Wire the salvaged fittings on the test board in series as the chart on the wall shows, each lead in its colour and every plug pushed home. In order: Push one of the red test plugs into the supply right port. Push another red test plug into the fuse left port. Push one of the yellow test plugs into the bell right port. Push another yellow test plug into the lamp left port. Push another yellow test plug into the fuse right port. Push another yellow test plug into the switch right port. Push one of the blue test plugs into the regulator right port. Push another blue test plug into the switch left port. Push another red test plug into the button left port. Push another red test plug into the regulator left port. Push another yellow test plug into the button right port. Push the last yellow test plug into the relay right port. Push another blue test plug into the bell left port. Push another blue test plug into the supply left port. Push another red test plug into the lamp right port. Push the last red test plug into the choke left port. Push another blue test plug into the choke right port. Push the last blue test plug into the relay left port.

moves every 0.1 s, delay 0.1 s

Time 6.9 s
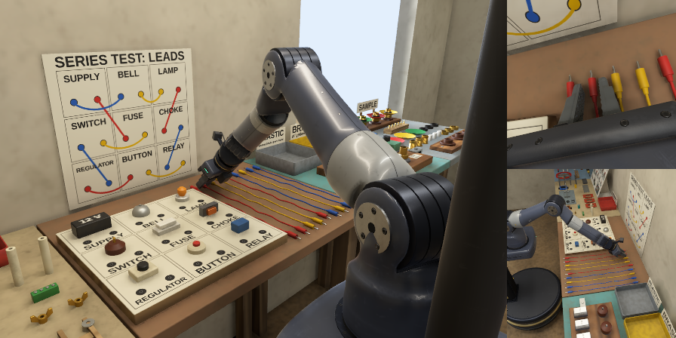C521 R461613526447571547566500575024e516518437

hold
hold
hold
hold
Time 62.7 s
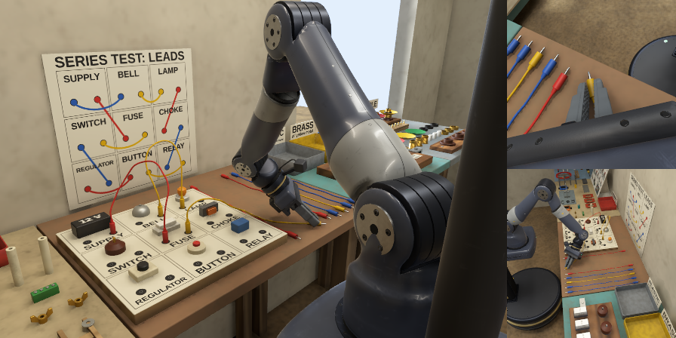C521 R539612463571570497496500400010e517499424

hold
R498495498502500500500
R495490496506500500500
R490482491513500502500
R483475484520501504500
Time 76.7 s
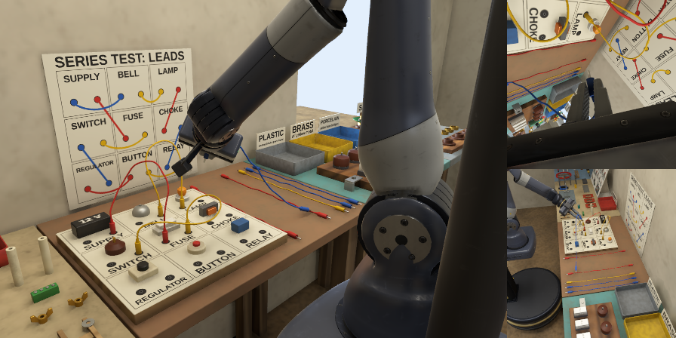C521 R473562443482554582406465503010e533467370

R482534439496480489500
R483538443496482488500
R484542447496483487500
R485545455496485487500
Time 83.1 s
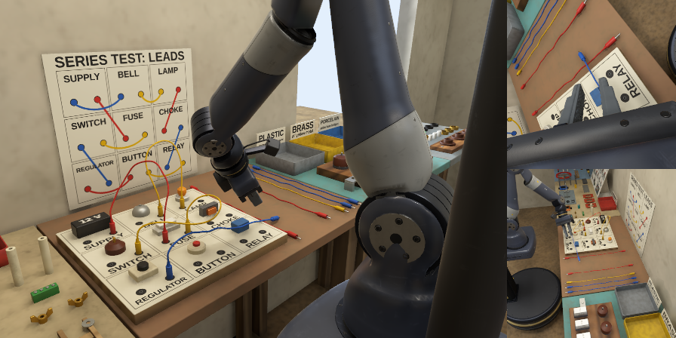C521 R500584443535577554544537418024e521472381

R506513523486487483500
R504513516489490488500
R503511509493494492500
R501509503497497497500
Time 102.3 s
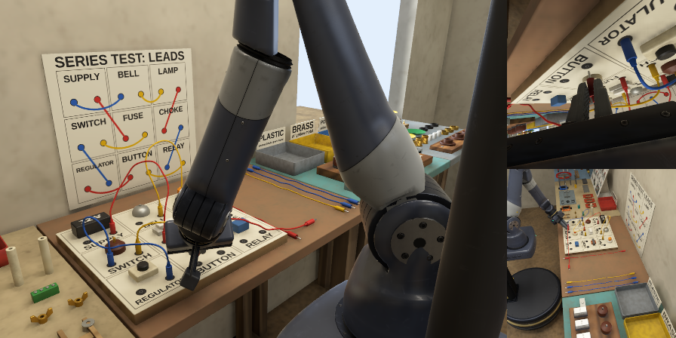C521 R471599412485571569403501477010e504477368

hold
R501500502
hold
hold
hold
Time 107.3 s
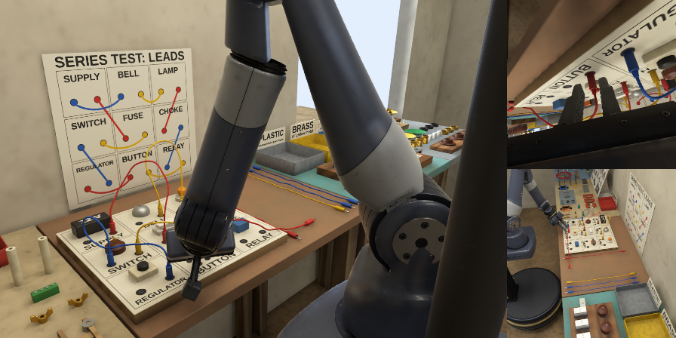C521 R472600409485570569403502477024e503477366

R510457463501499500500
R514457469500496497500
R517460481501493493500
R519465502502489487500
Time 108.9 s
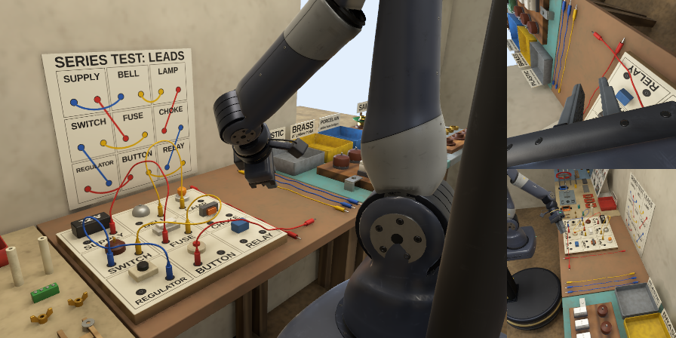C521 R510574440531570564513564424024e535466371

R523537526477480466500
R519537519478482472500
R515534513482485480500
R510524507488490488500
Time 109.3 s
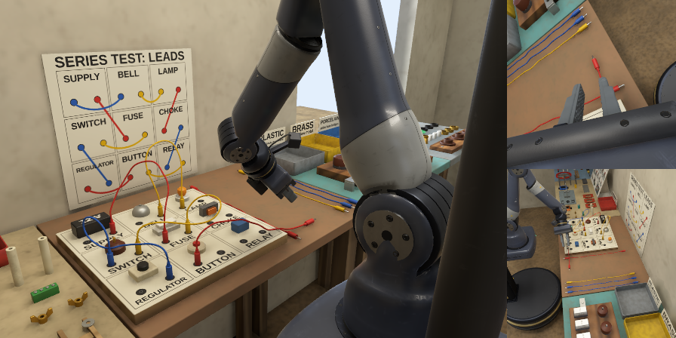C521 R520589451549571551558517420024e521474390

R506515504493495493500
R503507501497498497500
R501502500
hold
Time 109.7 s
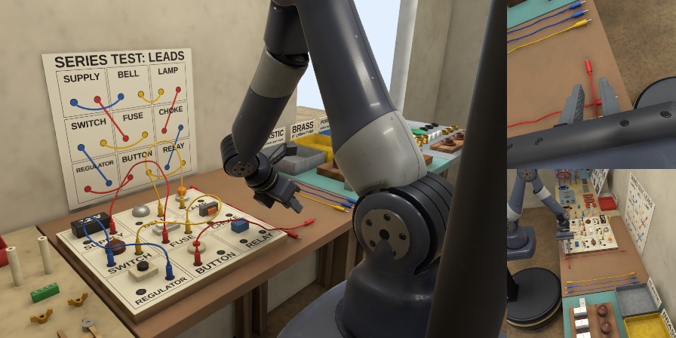C521 R523596453554570547566499425024e516479397

hold
hold
R503503504
R507507508501500501500
R511513514
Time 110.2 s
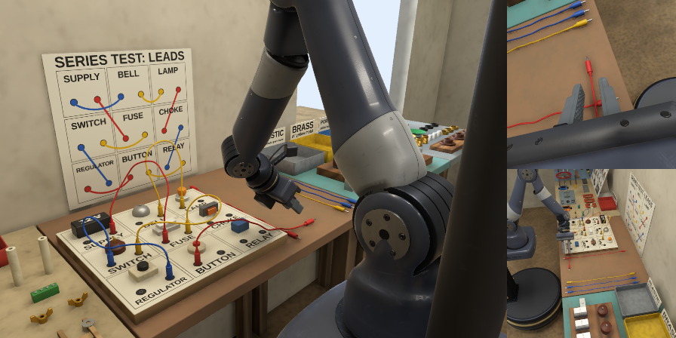C521 R524598454553570547567499425024e516479398

R515517518
R517522519
R518523518
R515519514
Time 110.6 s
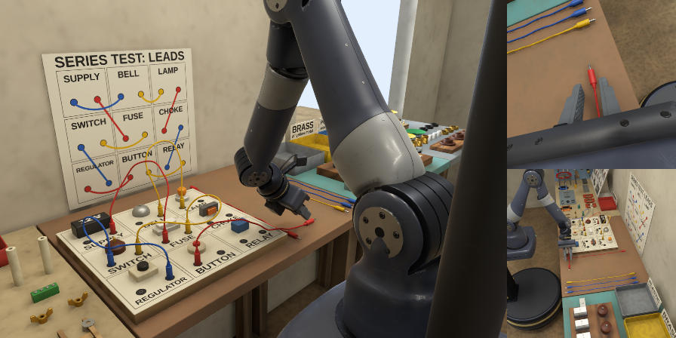C521 R531606461553571547566500425024e516484407

R511515509500500499500
R506509505
R503504503500500500500
R502501501
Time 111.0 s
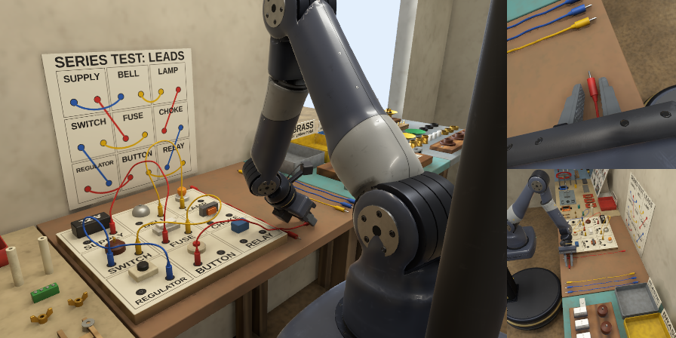C521 R535612465554570547566499425024e516490415

hold
hold
R500500499500500500476
hold
hold
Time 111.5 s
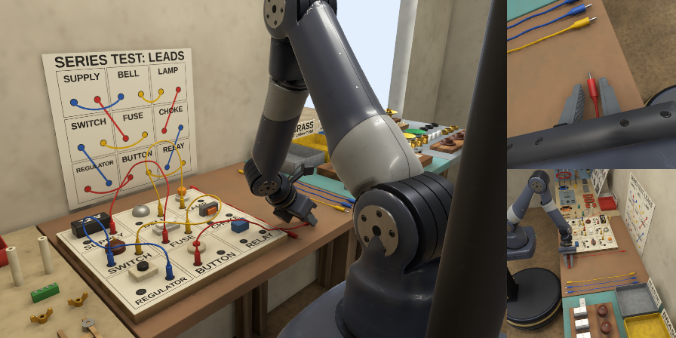C521 R535612465553570547566499425022e516490415

hold
hold
hold
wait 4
R499495497502501502500
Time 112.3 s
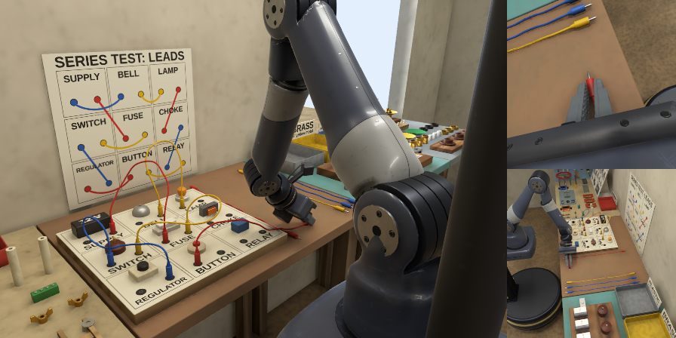C521 R535612465553570547566499425011e516490415

R496490495504503504500
R491483491508506509500
R486478486512510516500
R480474478517514523500
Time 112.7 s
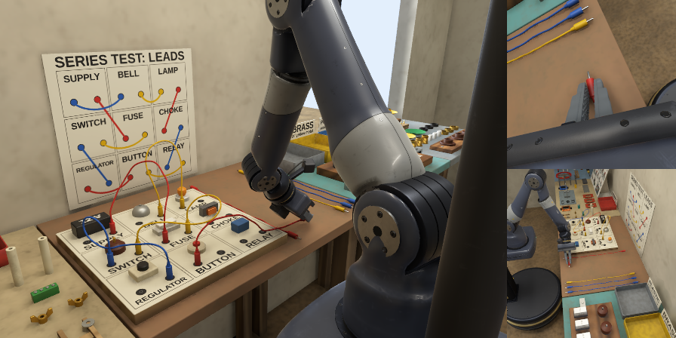C521 R532607462549571550560513421011e517486411

R475473471519517529500
R471475465518517532500
R469479462516516534500
R466482460513516536500
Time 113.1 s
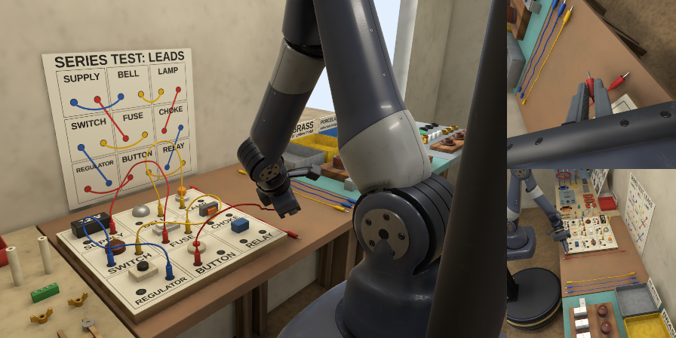C521 R520596449531573561525555420011e521475393

R463485458510514536500
R460487456506512536500
R458489455503511537500
R455490453500510537500
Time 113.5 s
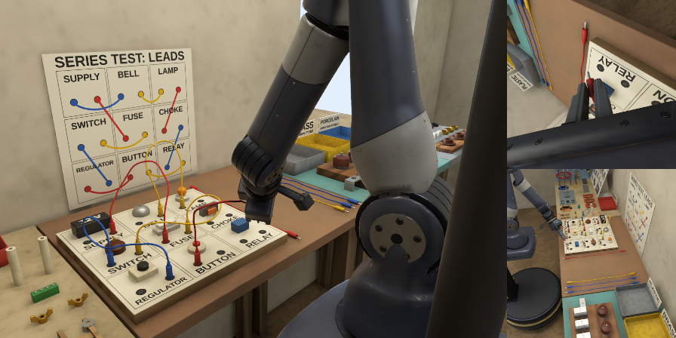C521 R503589431505573568475566430011e527469375

R452493452496508536500
R450496451493508535500
R449498452490508533500
R446503453488509530500
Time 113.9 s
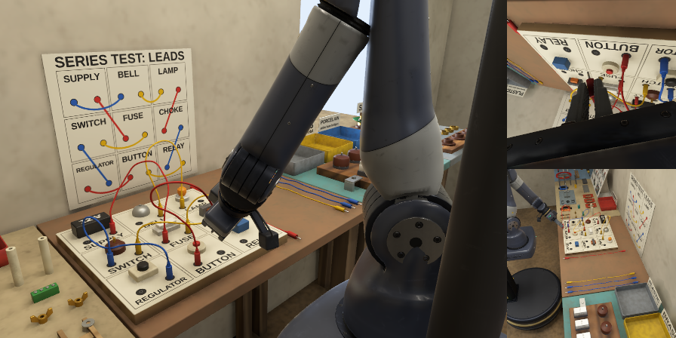C521 R482586410475571566435539434011e530467366

R446508457487509526500
R447515464488508520500
R453520473491507514500
R463523485494505508500
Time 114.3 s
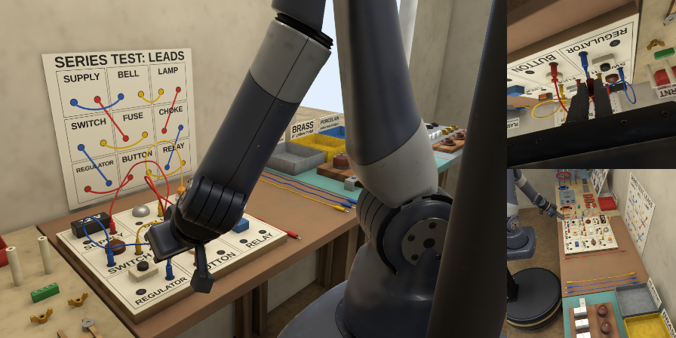C521 R459591394459570559419503441011e517470360

R473522494497503503500
R484516500
R493509502500501499500
R499504502
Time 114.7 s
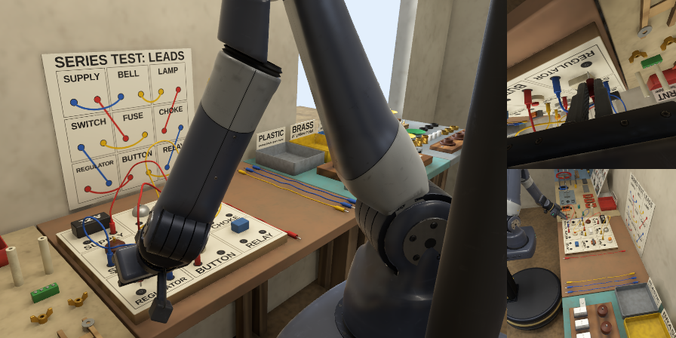C521 R448599391459570558417497445011e502478358

hold
hold
hold
hold
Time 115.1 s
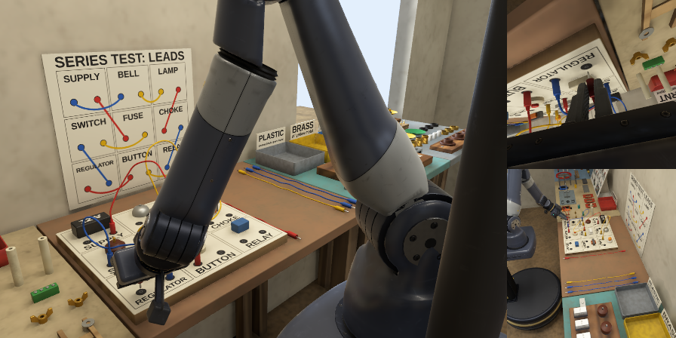C521 R448600391459570558416497445011e501479358

hold
R501499501
hold
hold
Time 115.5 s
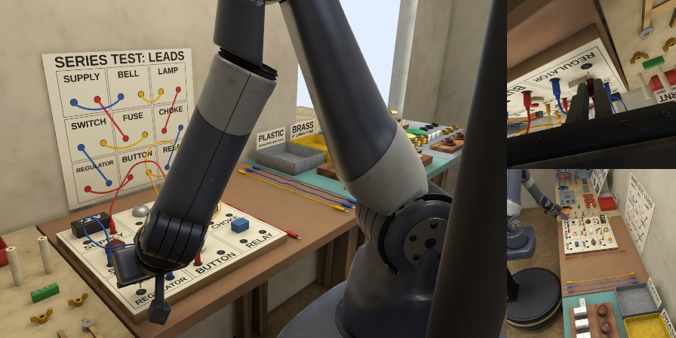C521 R448600391459570558416497445011e501479358

hold
hold
hold
hold
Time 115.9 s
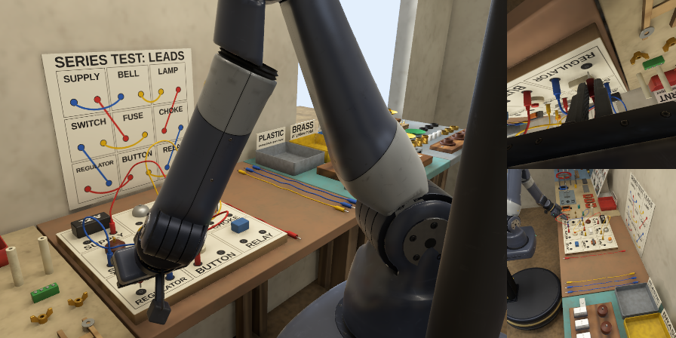C521 R448600391459570558416497445011e501479358

hold
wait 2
R501503501
R500506500501500499500
R500506500
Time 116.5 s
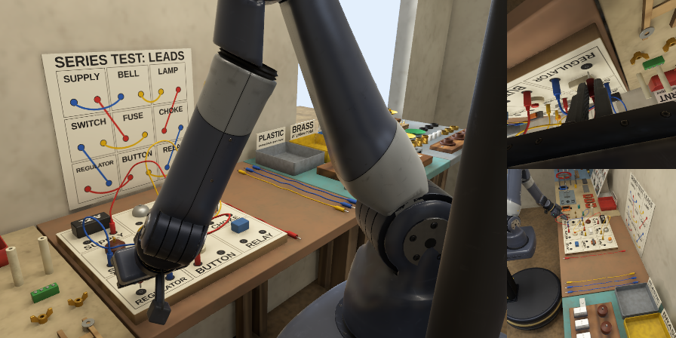C521 R448600392459570558417497445011e500479358

R501504500
R501504501
R501505501
R501507501
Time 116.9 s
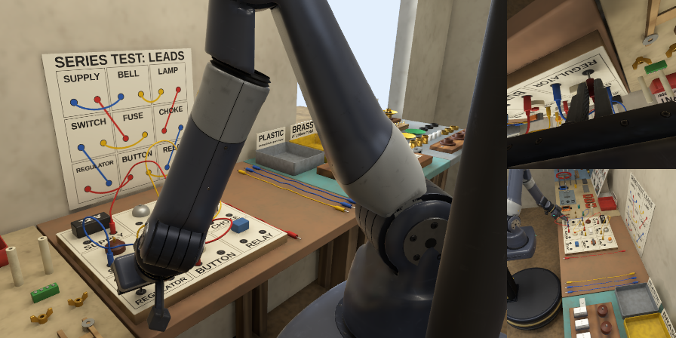C521 R448603391460570559417499445011e497481358

R501509501
R501509501
R501509501
hold
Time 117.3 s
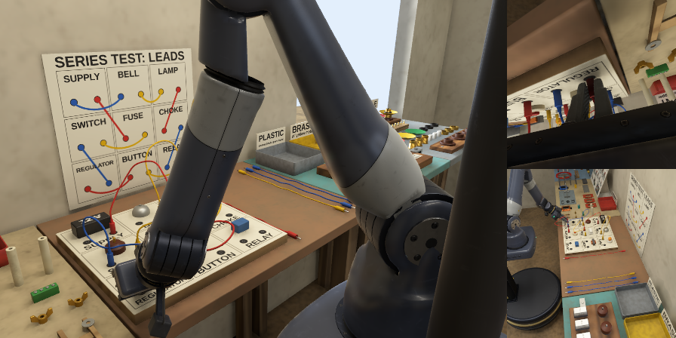C521 R448605391460570559417499445011e494483358

hold
R501502501
R501498501
hold
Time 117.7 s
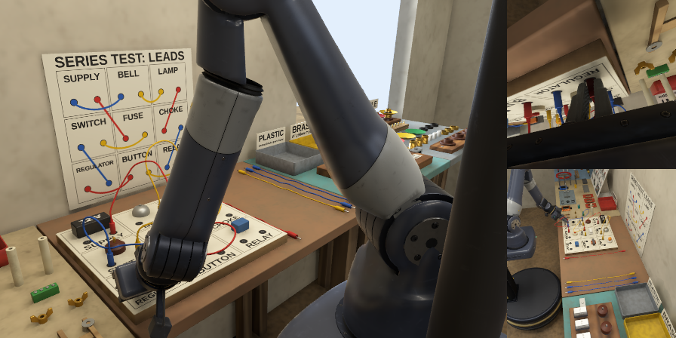C521 R448605391460569560416499445011e494483357

hold
R501498500
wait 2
R501500500
R501501500500500501515
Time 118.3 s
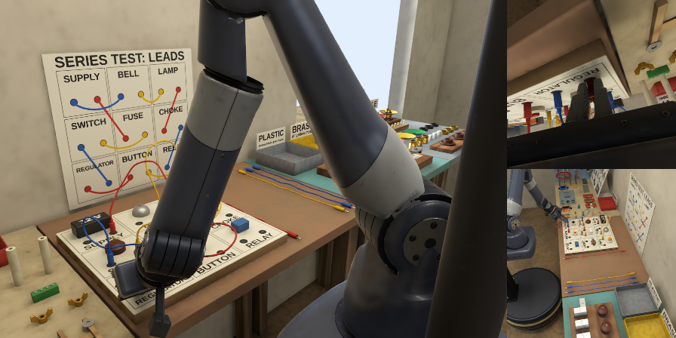C521 R448605392460570559416499445011e495482358

R501502500500500500514
hold
hold
R501498500
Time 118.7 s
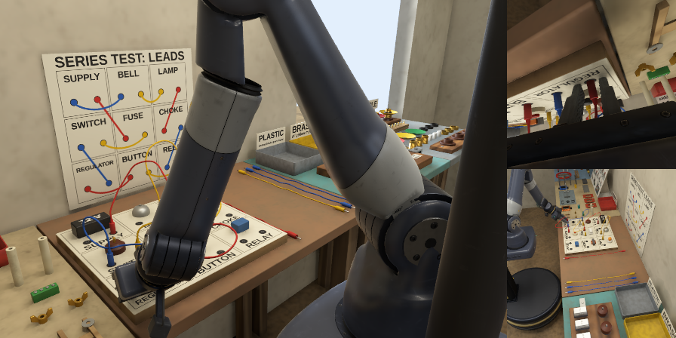C521 R448606391460570559416499445025e494483358

R503494498
R505488494
R510479486500500501500
R515471479501500501500
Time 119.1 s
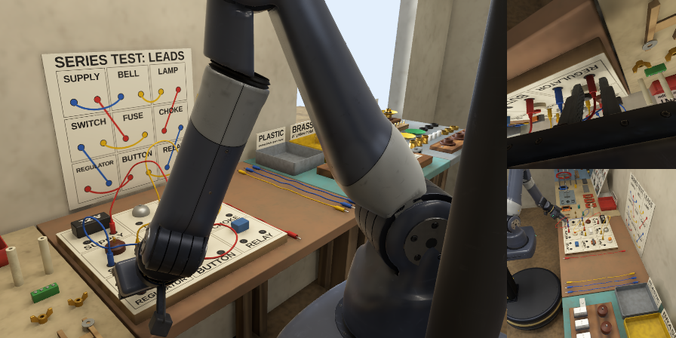C521 R449602389460570559416499445025e497481357

R520463472
R524456467
R527453471
R529454480501500498500
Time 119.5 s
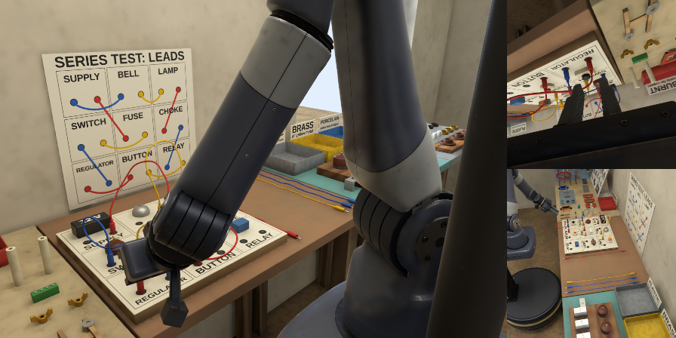C521 R458585376459569560417498445025e517471353

R527457498502500495500
R526460517503500492500
R526466539505502487500
R528472553507504483500
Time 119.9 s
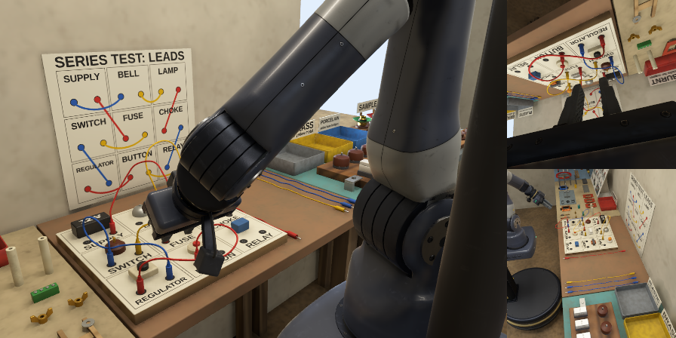C521 R470567378465570562417508445025e544465359

R530478560506506479500
R533483561504508476500
R535489560500510474500
R537494558497511473500
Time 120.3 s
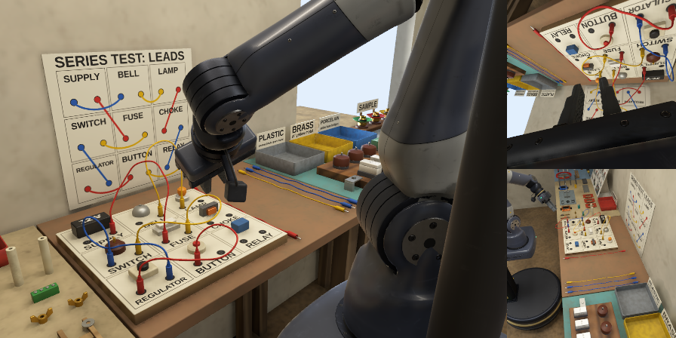C521 R484558403495573568420538453025e555465361

R537499556493512472500
R538503555489513472500
R538508553484513473500
R539512552480512475500
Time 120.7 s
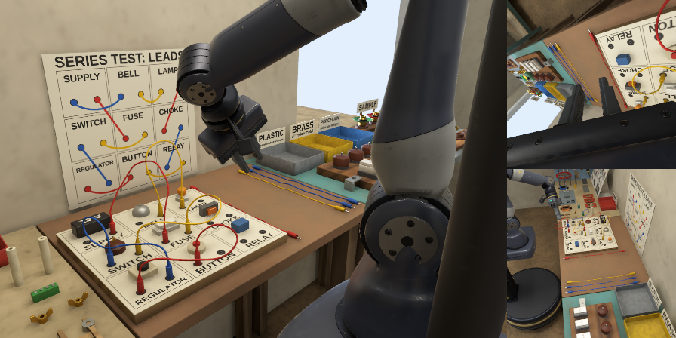C521 R500559426536576553433561458025e544465363

R539516552477512479500
R539519551474511483500
R539523550472510487500
R538526549472509491500
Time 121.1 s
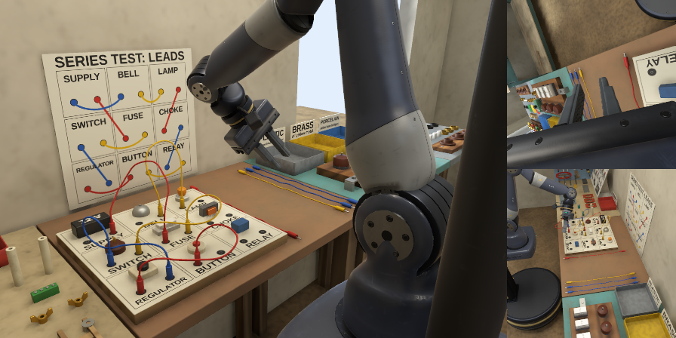C521 R517566447564575515442560445025e526470383

R537528547473508496500
R536531546473507500500
R536534545475506504500
R535537543477505507500
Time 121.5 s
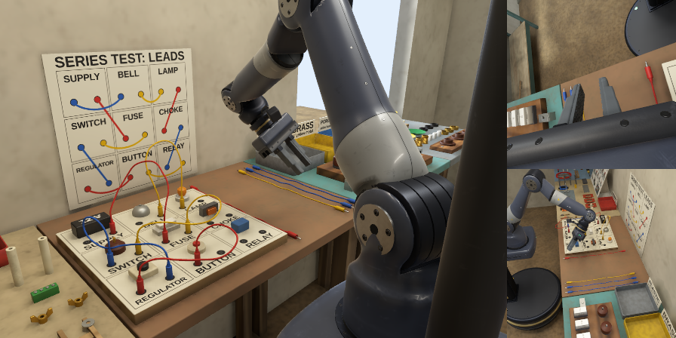C521 R532579467566571476436535431025e522486414

R534539540481504508500
R532539537484503509500
R528535530489503509500
R523530523494503506500
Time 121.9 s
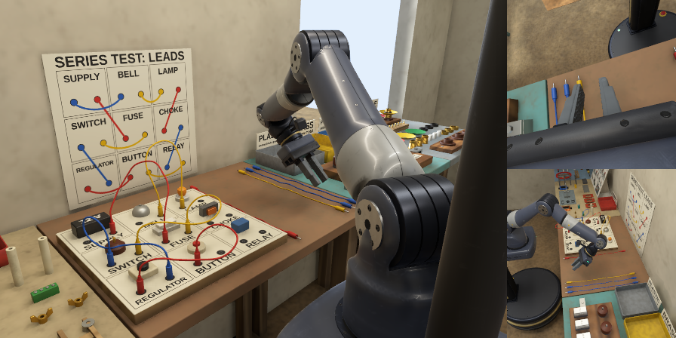C521 R546595484553569452429506430025e529510438

R516521515498502503500
R510513508500501501500
R505505503
hold
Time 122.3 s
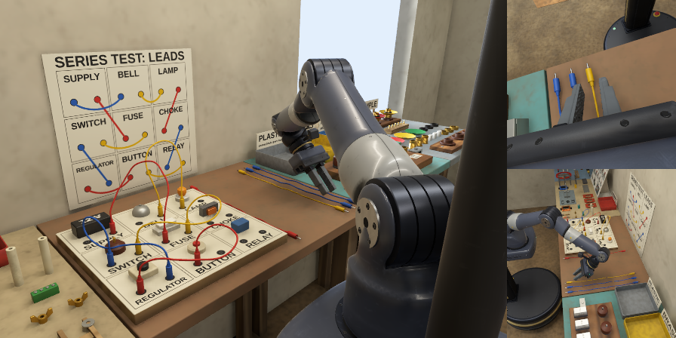C521 R553603489549570447427500432025e535523445

hold
hold
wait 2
R499499498
hold
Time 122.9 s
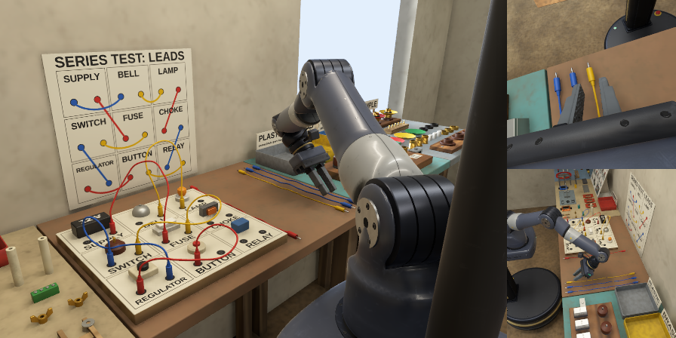C521 R553603489549570448427500432025e535523445

hold
hold
R509508493
R516516488
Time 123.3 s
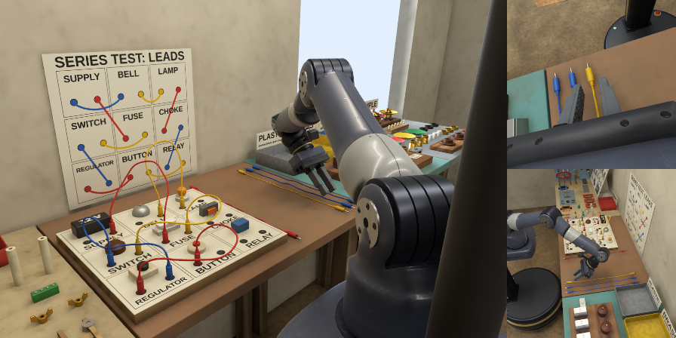C521 R553604489549570448427500432025e535523445

R516517487
R511515489
R507511492
R504506496
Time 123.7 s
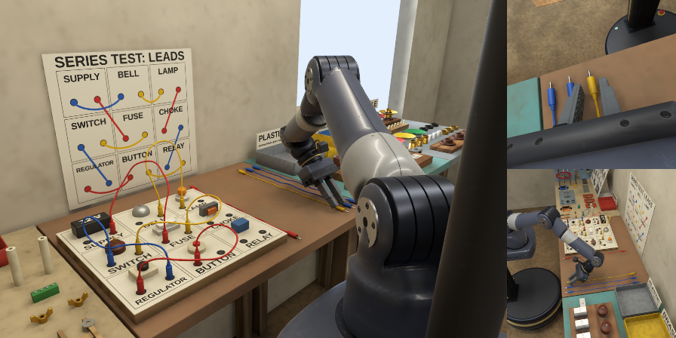C521 R559611484549570448427500432025e537522445

R502502498
hold
hold
R500499499500500500476
hold
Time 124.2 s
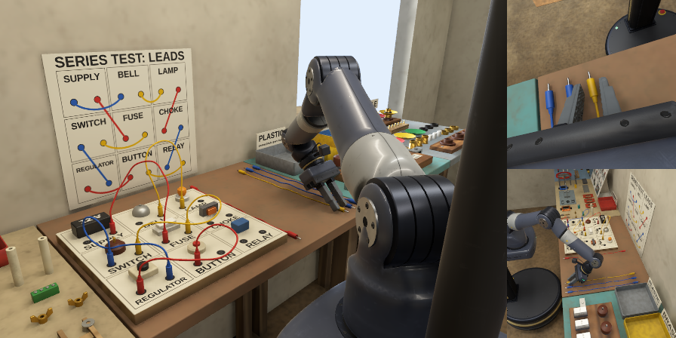C521 R559612483549570448427500432025e538522445

hold
hold
hold
hold
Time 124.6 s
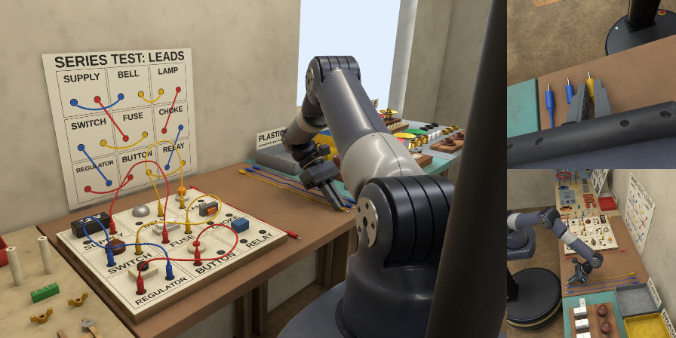C521 R559612483549570448427500432010e538522445

R500496499501500503500
R498491498501499506500
R492485495503497514500
R484483490504494523500
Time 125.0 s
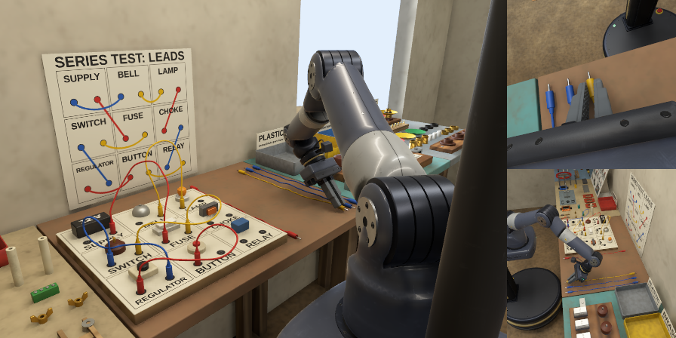C521 R558610483545574449428496431010e539519444

R474481482507492532500
R463480474510491539500
R453481467513491542500
R446483462515491541500
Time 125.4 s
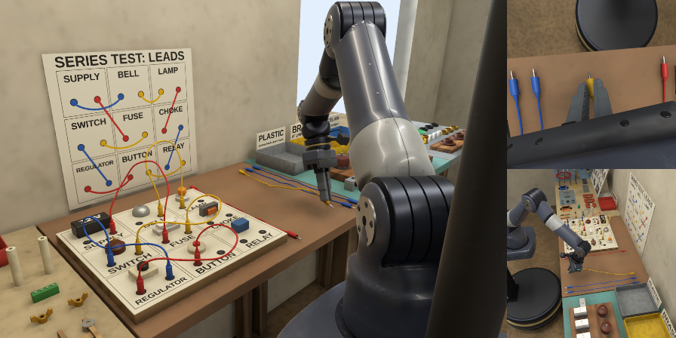C521 R545602474508593464445474420010e543498431

R443485458516493538500
R444487456516495533500
R444488454516496529500
R445490452516497525500
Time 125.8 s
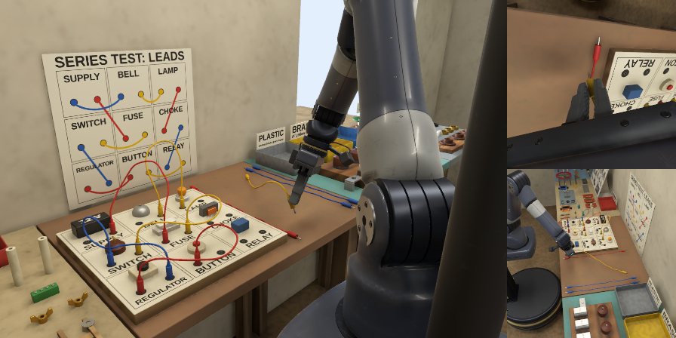C521 R520596457461591486469473409010e546480412

R447493451515497521500
R449496451514496517500
R453501453513495513500
R458506457511494510500
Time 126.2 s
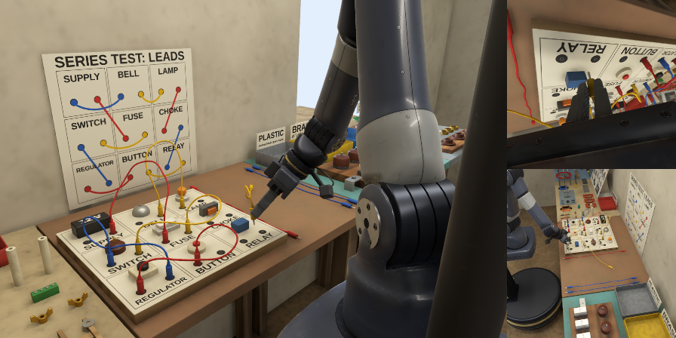C521 R497594436437578503480487403010e542473398

R468510467508495507500
R477512477505496504500
R485510487503497502500
R491507494502498501500
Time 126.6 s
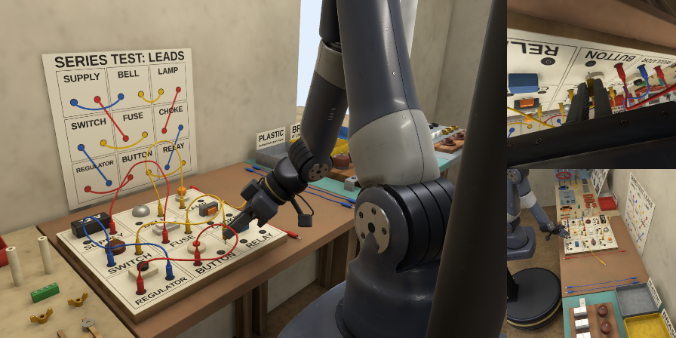C521 R484598424431572507487497401010e534474398

hold
hold
hold
R500500500
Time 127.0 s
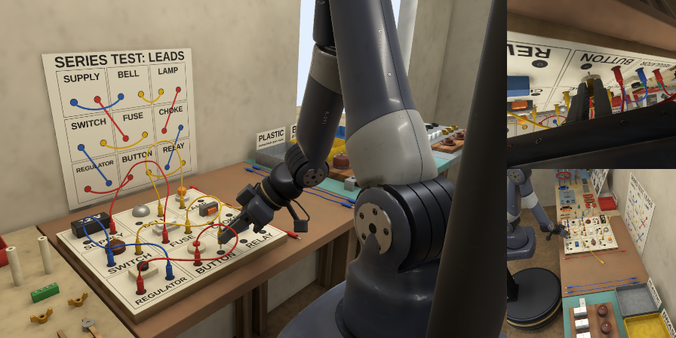C521 R483600423430572507488498401010e531475400

hold
hold
hold
hold
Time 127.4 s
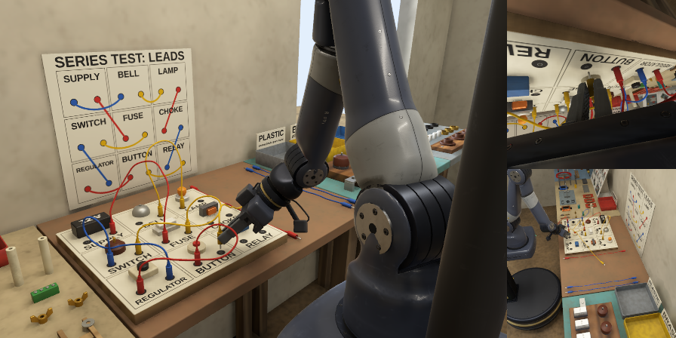C521 R482600423430572507488498401010e531476400

R500502500500500501500
R500505500501500501500
R501506500
R501505500
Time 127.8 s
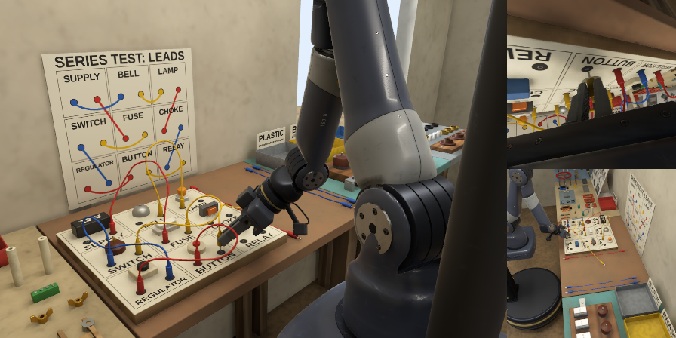C521 R482601423430571507488499401010e530477402

R500505500
R500505500
R500507499
R500509499
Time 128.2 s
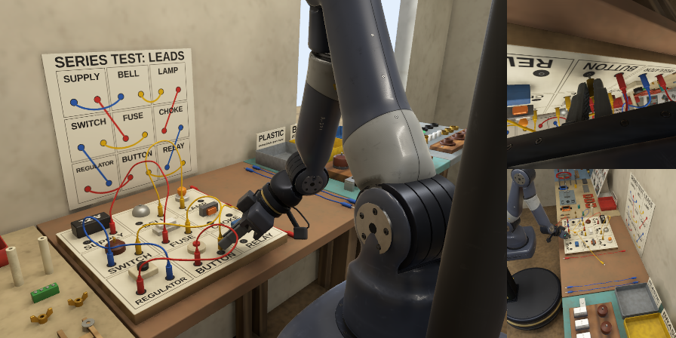C521 R482603423430571508488499401010e529478405

R500509499
R500509499
hold
hold
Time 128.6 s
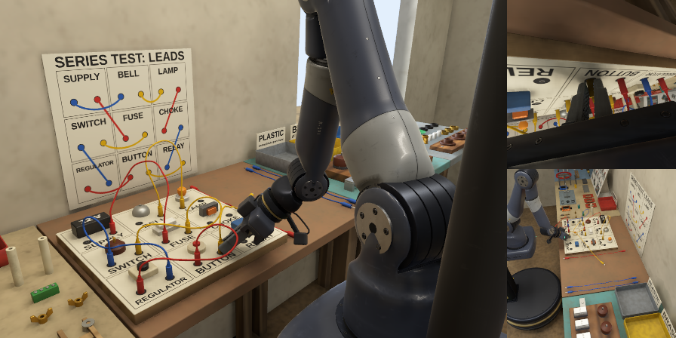C521 R482606423429570508488499401010e528481408

R500501499
R500498499
R500497499
hold
